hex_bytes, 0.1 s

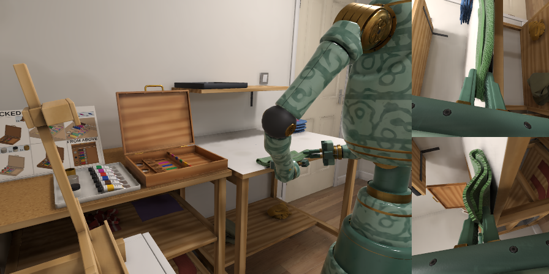R 485 363 1169, -93 17 32, 17 98 -4, 9. L 321 365 1065, 14 18 97, -4 98 -18, 14. Base. Camera 397, 0 23 97, 100 0 0

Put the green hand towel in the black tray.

8187AE80575C7EA85DEE77E47B280875280679EE2C800800800
